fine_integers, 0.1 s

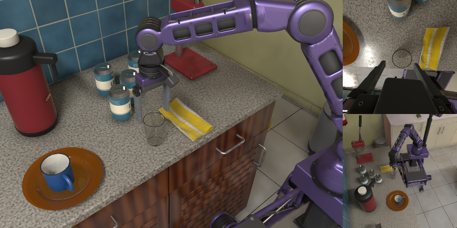R 427 -373 126, 1 0 -100, -100 -8 -1, 80. Camera 745 247 726, -39 -64 -66, -85 52 0
42697,-37297,12605,-23080,21200,-37,7988

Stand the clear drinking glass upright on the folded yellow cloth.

42163,-37857,10670,-23075,21205,-25,7988
